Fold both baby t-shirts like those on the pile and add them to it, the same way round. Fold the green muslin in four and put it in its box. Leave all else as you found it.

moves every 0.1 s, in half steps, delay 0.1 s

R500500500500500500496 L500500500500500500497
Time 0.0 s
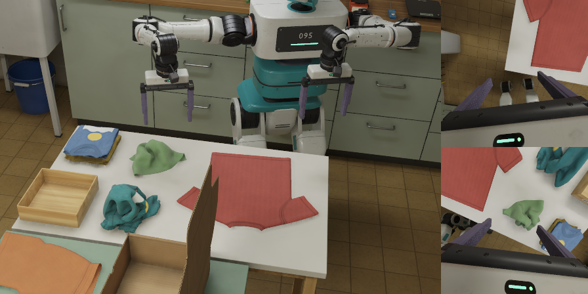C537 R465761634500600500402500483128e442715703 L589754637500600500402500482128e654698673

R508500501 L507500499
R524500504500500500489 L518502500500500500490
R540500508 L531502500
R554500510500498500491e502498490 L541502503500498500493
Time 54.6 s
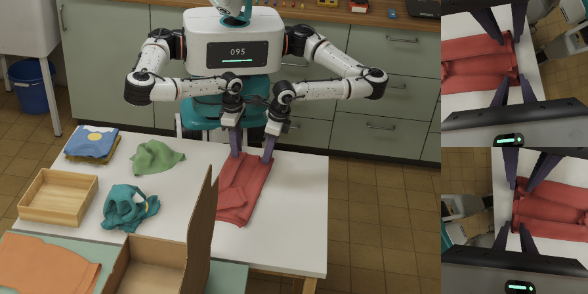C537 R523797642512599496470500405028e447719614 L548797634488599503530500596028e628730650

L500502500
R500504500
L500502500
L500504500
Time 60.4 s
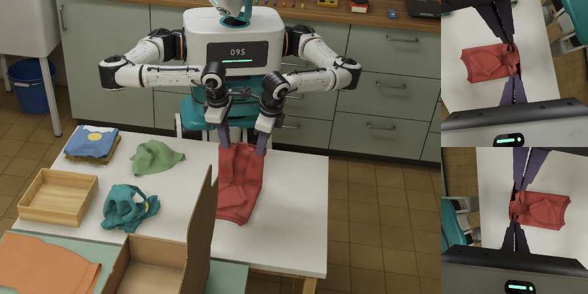C537 R511765608517598512471517406004e428711620 L537765600492598517531486594003e600714634

R488504453491500502500 L485504453491498502500
R486508452491502502500 L486508452490500503500
R485512453490502503500 L486512452487500503500
R486514455490500503500e500496500 L486514452487500503500e486498499
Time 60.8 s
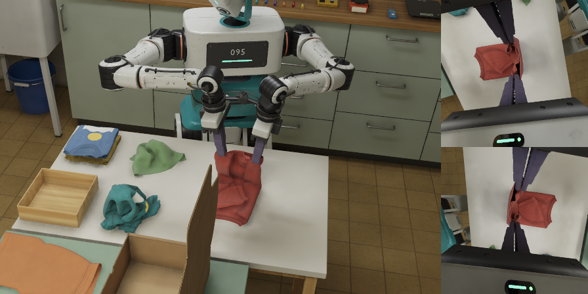C537 R508766598515599506471511405004e429711620 L534766589490599511531493595003e594714632

R487516456490500503500 L487516456488498505500
R489520458490500503500 L486518457488498505500
R489526458490500503500 L487526459487500503500
R488530460490502503500 L488528460487500503500
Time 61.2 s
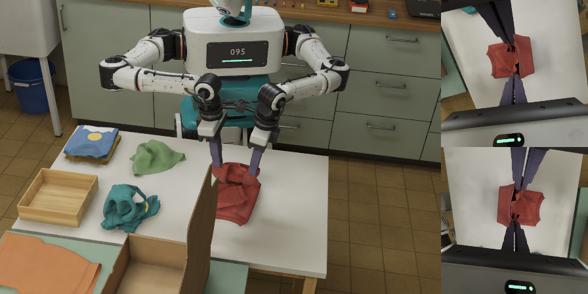C537 R505769588513599499470503405004e429711619 L531769580487599502530502595003e591714631

R489532465491502502500 L489532465488498505500
R489532468491500502500 L491534466490498503500
R492536471 L490536469491500502500
R493538472496500501500 L491538474494500502500
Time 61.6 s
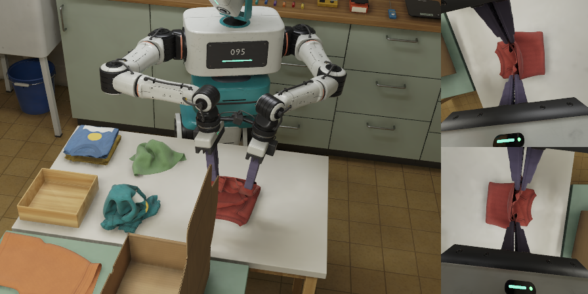C537 R503776580511599493470496405004e429714619 L528776572485599494529511595003e589718631

R494540477 L494540477494500502500
R493542479497500500500 L493542479494500502500
R494540484496500501500 L494540484491500502500
R495536488496500501500e502510499 L497536487491498502500
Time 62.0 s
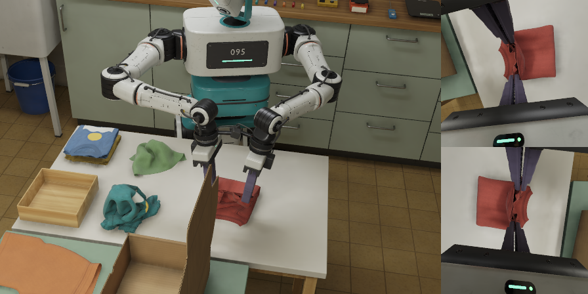C537 R501785575510599491470494405004e429718619 L526785566484598490529515594003e586723630

R499530493e500506500 L499530493494498502500
R499522496497500500500 L499522496494500502500
R499512498 L499512498
R500504500
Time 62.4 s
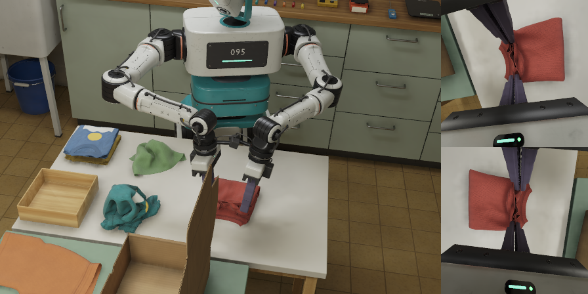C537 R500792573510599488470492405004e429721619 L526792565482597485528520594003e588727631

L500500500
hold
hold
hold
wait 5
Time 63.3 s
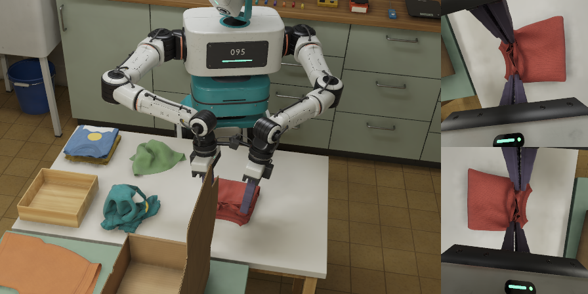C537 R500792573510599488470492405004e429721619 L526792565482597484528521594003e588727631

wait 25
R499500498500500500510 L499500498500500500510
R499500496500502500505 L499500496500500500506
R496502493500502503513 L498502491500500500514
R495502488 L497502487
R494504484498500501511 L497502484497500500506e487494497
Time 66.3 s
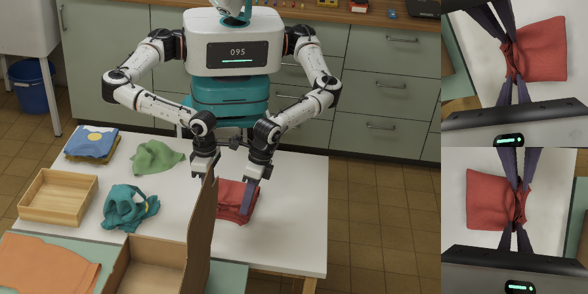C537 R500792572509599488469491405008e430721618 L526792564482597484528520594013e587727631

R495504481 L495502481494498502500e493496498
R493504479497500500509 L493500479491498502500e497500500
R492502478496500501500 L495502478491500502500e497502500
R491502476 L495500478491500502500
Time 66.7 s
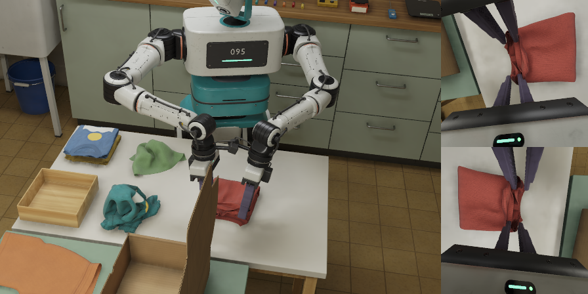C537 R499793568508599487469490405020e431721618 L524793560481596481527524593019e585727630

R494500477496500501500 L493498479493500504500
R496500480494500502500 L493498482494500502500
R496498485 L495498488496500501500
R496494493497500500500 L498494491
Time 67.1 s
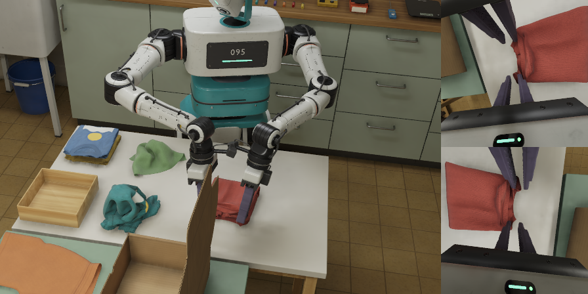C537 R497793563507598484469487406020e431721618 L523792555479595476527529592019e584727630

R496490498 L501490494498500501500
R496486498499500498500 L500486497
R496480498 L502482499501500502500
R497476500 L502478499
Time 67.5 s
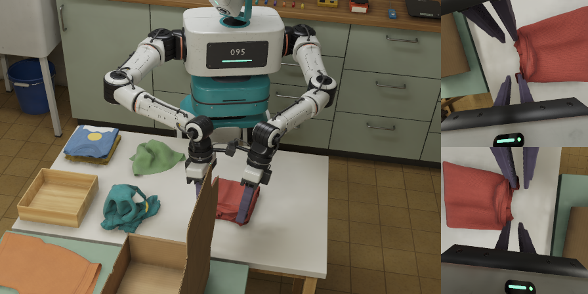C537 R496791562507598483469486406020e431721618 L523791554479594475527531591019e584727630

R497474500 L502478499
R497474500502500499500 L502478499
R497478500 L502480499
R500484500 L502486499
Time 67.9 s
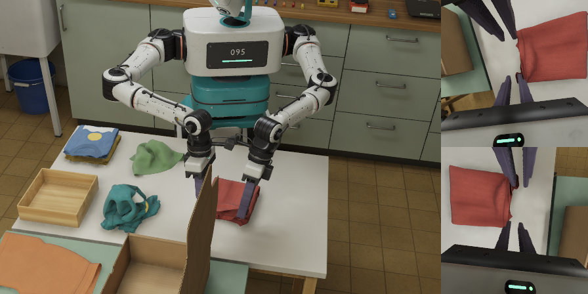C537 R496786562508598483469486406020e430719618 L523786554478594475527530592019e583725630

R500492500 L502492499500500503500
L500498500
L500502500500500500500
hold
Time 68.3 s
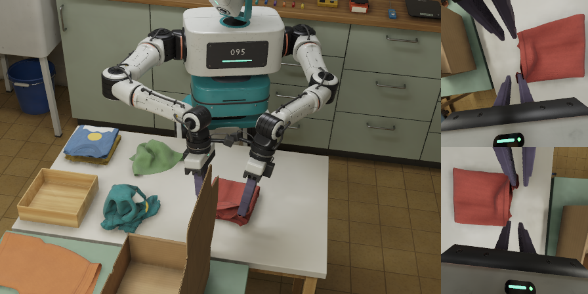C537 R495784562508598483469486406020e430718618 L523784554477594475526531591019e584724630

L500500500
hold
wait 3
R500494500499500498500 L500492500
R500488503 L499486498
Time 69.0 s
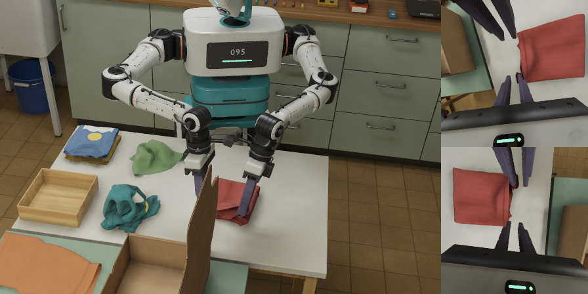C537 R495784562508598483469486406020e430718618 L523784554478594475527530591019e584724630

R498482504 L499480498
R498482507500500500503 L499476498
R498482510 L499476498
R497482513502500499510e491486505 L500478503502498499496
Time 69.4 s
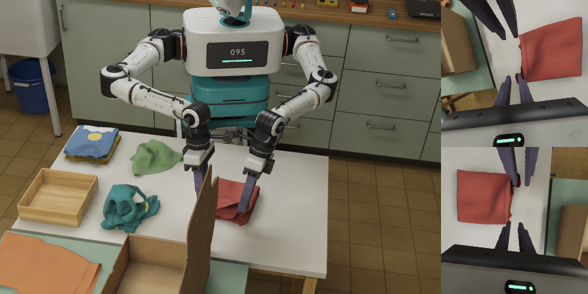C537 R495780563509598482469486406020e428717619 L523780553478594475527530591019e583722630

R497484518506502501500 L502480509503498497500
R497488521507504502516 L506484516506498498493
R498492525508502501500 L511488522507498499500
R496494527507502499504 L513490525507498499500
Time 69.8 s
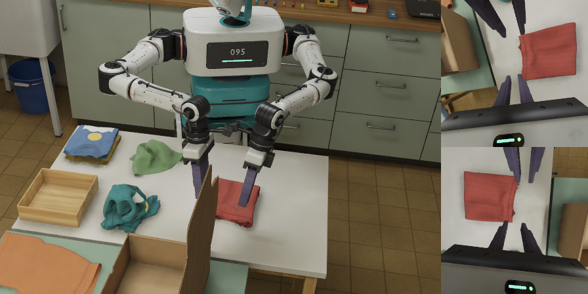C537 R495777566508599485468489406036e427714620 L524775555479595477526528593012e583719630

R498496523506502501500 L511492522506498498500
R500498518504502502500 L508496519504498499500
hold
R500500503 L503500503502500499503
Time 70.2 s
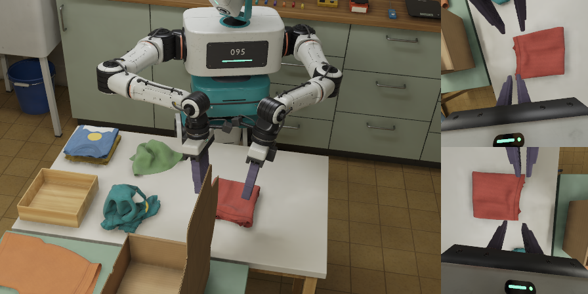C537 R494776571508599489466492406040e426714620 L526774560480596481524524594012e587718631

hold
hold
hold
L500502500500500500495
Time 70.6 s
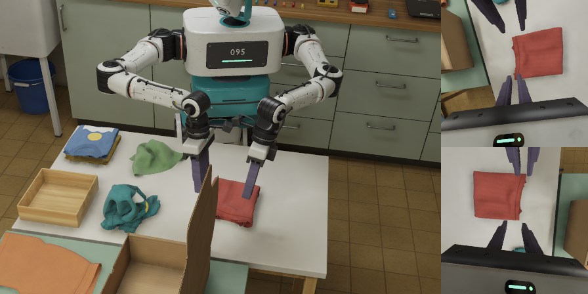C537 R494776572508599489466493406040e426714620 L526773560481596481524523594015e587718631

hold
L500500500
hold
hold
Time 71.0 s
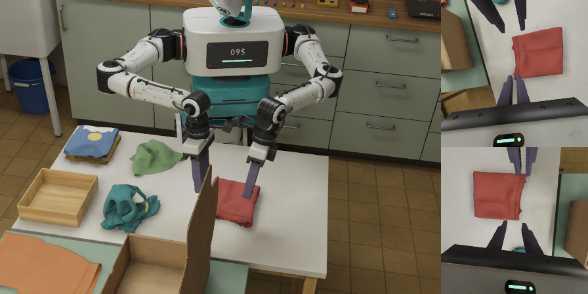C537 R494776572508599489466493406040e426714620 L526774560481596481524523594010e587718631

R507500505503500500504 L511498507501494502500e514492501
R512500508504498502512 L521496513504488502506
R520500512503498503500 L533494522507484499500
R525500515504498505522 L541492528510480500511
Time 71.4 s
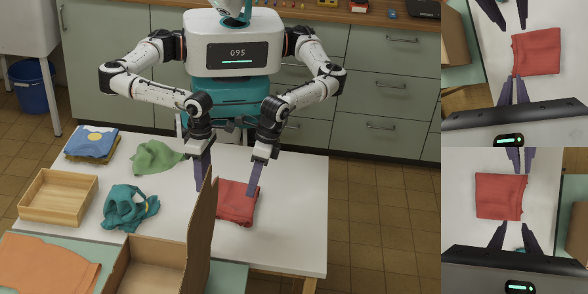C537 R496776573507599491467494406040e428714620 L530773562481597482519522596010e590717631

R527502517507498505500e531488490 L548492533511474501500
R531502516507496505513e535490489 L552494535511472501507
R530502514507496505500 L552496535512472498500
R527504514507496505508 L550498536512472498505
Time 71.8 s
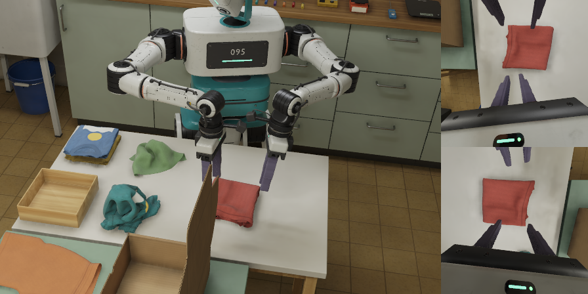C537 R502776576503600496469497405072e434712617 L540772569484598486500514599025e599716633

R527504511507496505500 L550498536513472500500
R528506508505498503505 L555498538513474500500
R528508508 L555500538512474498500
R528510508500500500505 L553502539512472498505
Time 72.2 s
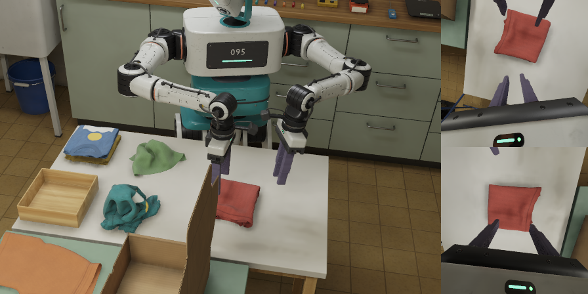C537 R508778578500600500471500404085e442713615 L552771577487599491479506598030e609716637

R529512504 L554504541510472500500e544496526
R528514503500500500506 L556506542510472500500
R524518504 L554506541512472498500
R521520503500500500503 L552508538512472498504
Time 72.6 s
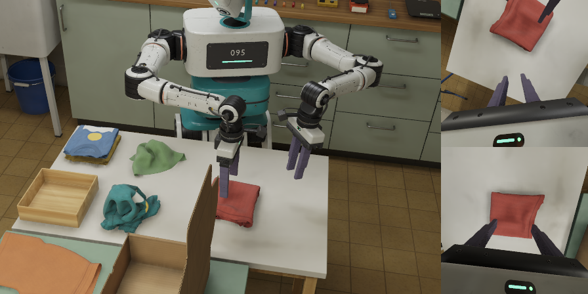C537 R515780580500600500471501404096e447715614 L564772586490599496458499591035e620716643

R515524503 L548510536510472500500
R510528502 L545510533507472499500
R503534500e502510499 L538510528507474499500
R500538500 L531510521504476499500
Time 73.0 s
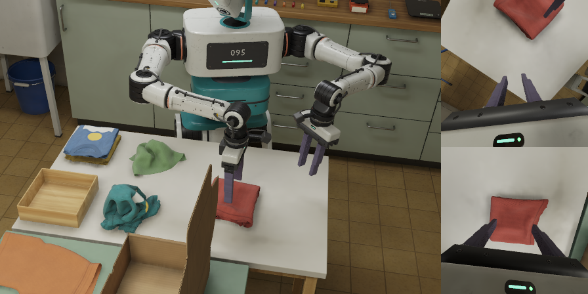C537 R517786580500600501471501404099e450717614 L575774593491600500440494580039e628718649

R502534499 L521510516502480499500
R500528500 L515510511502484499500
R500514500 L508504506
hold
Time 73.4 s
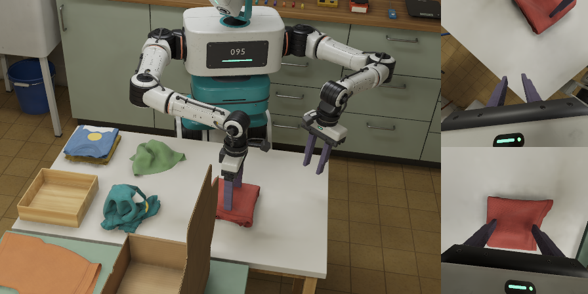C537 R517793580500600501471501404099e450720614 L579776597491600500429493570039e632718654

L500500500
hold
R500500500
R500504500
R500510500
R500512500
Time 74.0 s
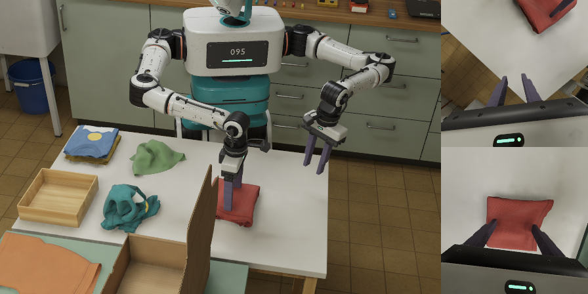C537 R517793580500600500471500404099e450721614 L579776597491600501429493570039e632718654

R500508500
R500506500
R500506500
R500506500
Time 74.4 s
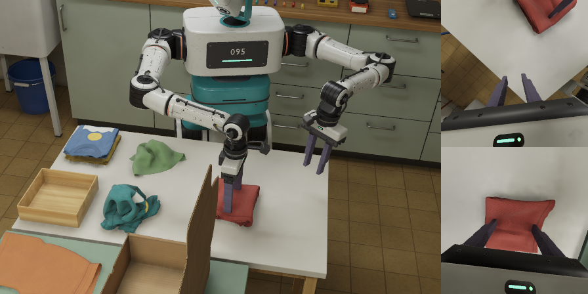C537 R517795580500600500471500404099e450722614 L579776597491600501429493570039e632718654

R500504500
hold
R500504500
hold
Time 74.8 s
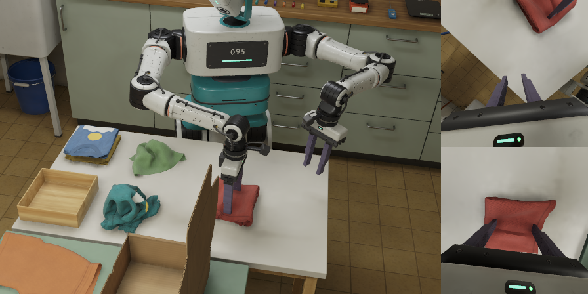C537 R517796580500600500471501404099e450722614 L579776597491600501429493570039e632718654

hold
R500502500
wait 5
R498502501500506500500
R498504504498512501500
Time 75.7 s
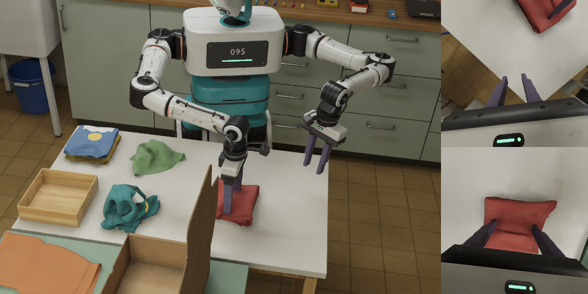C537 R517796580501600501471501404099e450722614 L579776597491600501429493570039e632718654

R499504506498514501500
R499502506500518500500
R498502507500520500500
R498502507500522500500
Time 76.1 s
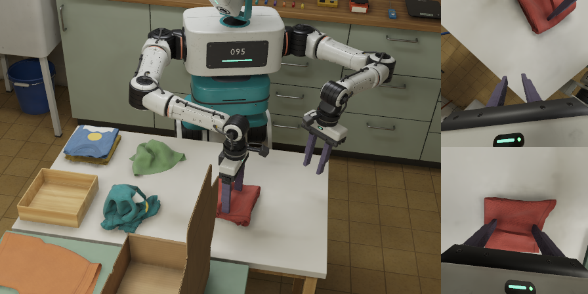C537 R517796581500600501461501408099e450722614 L579776597491600501429493570039e632718654

R499504508498522501500
R499504508498522501500
R498502507500522500500
R498504507500522500500
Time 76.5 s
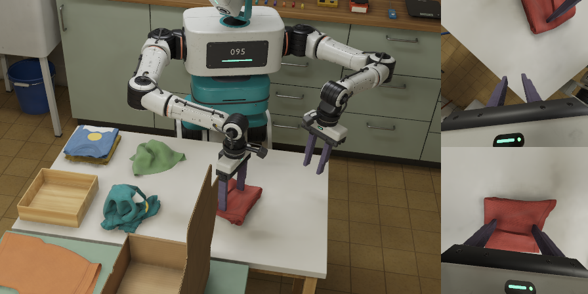C537 R517797583500600500447500415099e448723614 L579776597491600501429493570039e632718654

R499504508498522501500
R499502508498522501500
R498502507500522500500
R498504507500520500500
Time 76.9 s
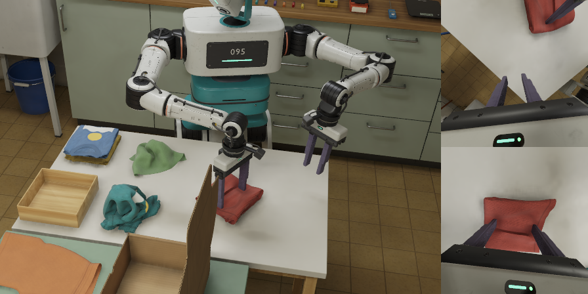C537 R516797585500600500434500425099e447723614 L579776597491600501429493570039e632718654

R498504507498522501500
R499502508498522501500
R499504508500522500500
R498504507501522502500
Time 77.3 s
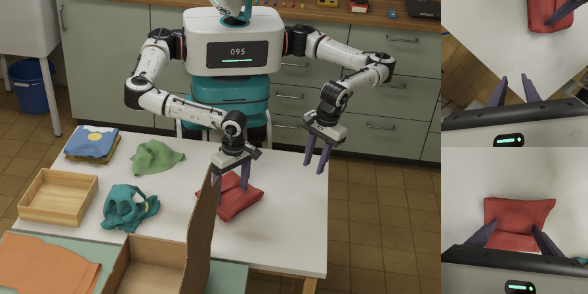C537 R516797586500600500423500437099e446723614 L579776597491600501429493570039e632718654

R498504507500520503500
R499504506498516501500
R498502504498514501500
R500504503500510500500
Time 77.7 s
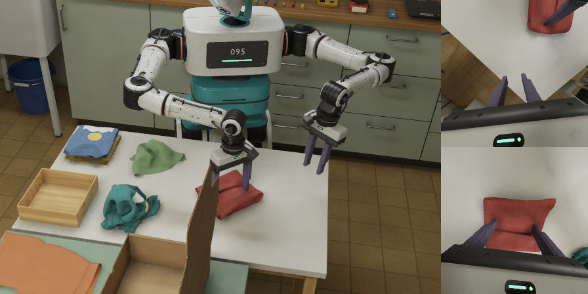C537 R516797588500600500414500448099e445723614 L579776597491600501429493570039e632718654

hold
hold
hold
R498502501500504503500
R497502503500510503500
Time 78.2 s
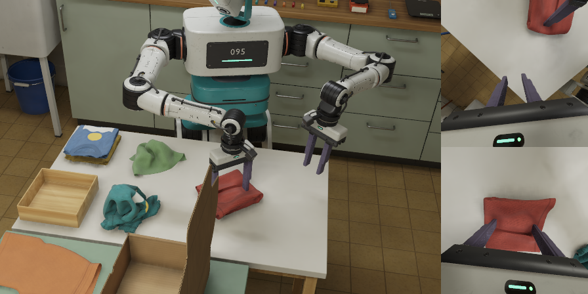C537 R516797588501600500412501452099e445723614 L579776597491600501429493570039e632718654

R497504505500516503500
R498504507500522500500
R496502508500524500500
R496504508500526503500
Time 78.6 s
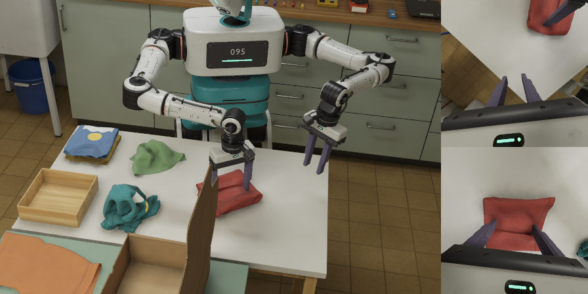C537 R515797589500600500408500462099e445723614 L579776597491600501429493570039e632718654

R496504508500528503500
R498504510498528501500
R495504509500528500500
R495504509501528502500
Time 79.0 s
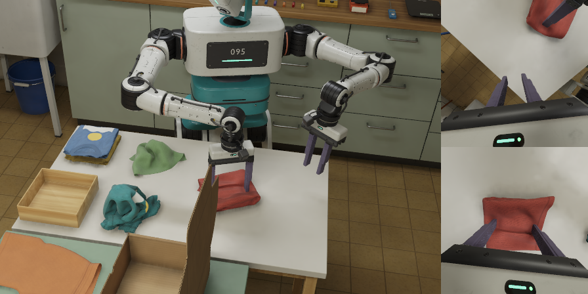C537 R515797592500600500402500481099e444724614 L579776597491600501429493570039e632718654

R496504508500526503500
R496504508500526503500
R495504509501528502500
R495504509501528502500
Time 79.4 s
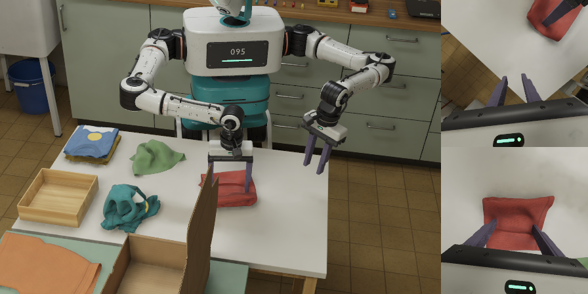C537 R515797593500600500400500501099e443724615 L579776597491600501429493570039e632718654

R495504509501528502500
R495504509500528503500
R496504511500528503500
R496504511501528502500
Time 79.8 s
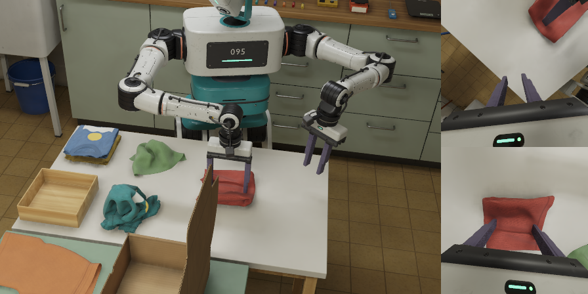C537 R514797596500600500402500521099e441725615 L579776597491600501429493570039e632718654

R495504509501526502500
R495504509501526502500
R495506509501528502500
R495504509501528504500
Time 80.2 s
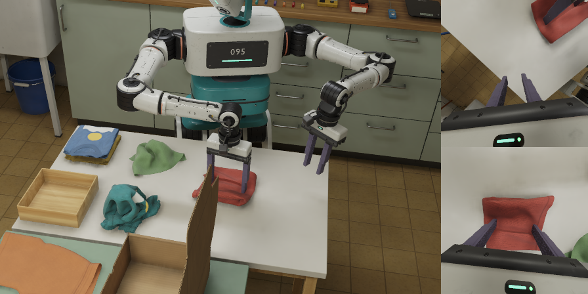C537 R514797598501600500408501540099e440725615 L579776597491600501429493570039e632718654

R495504509501528504500
R495504509501528502500
R494504508501526502500
R494504508501524502500
